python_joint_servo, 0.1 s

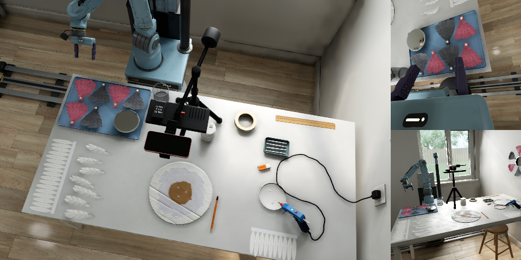R joints 18 -5 -53 135 -102 -61 -94, 284 -263 239, 77 5 -64, 0 -100 -8, 72. Torso joints 383. Base. Camera 1146 403 1617, -40 -4 -92, -18 98 4
arm.servo_j([0.316, -0.085, -0.929, 2.358, -1.782, -1.070, -1.648])
arm.gripper.move(0.072)
torso.move(0.383)
base.move(0.000, 0.000, 0.000)

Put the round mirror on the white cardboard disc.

arm.servo_j([0.307, -0.061, -0.926, 2.353, -1.772, -1.091, -1.621])
